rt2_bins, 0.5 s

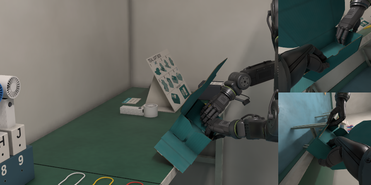R 370 -125 842, 62 0 -79, 1 100 0, 43, tips 13 22 104, 17 76 105, 3 78 105, -11 71 102, -23 61 92. L 320 27 830, 50 -37 -78, -80 16 -58, 0, tips 13 -32 103, 17 -41 104, 4 -40 104, -10 -38 102, -24 -40 92. Base. Camera -2 1522 1369, 36 -90 -24, -93 -37 -1

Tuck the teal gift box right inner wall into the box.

0 127 127 130 128 128 128 135 128 131 128 128 128 128 128 128 128 128 128 128 128 128 128 128 128 128 128 128 128 255 128 128 128 128 128 128 128 128 128 128 128 128 128 128 128 128 128 128
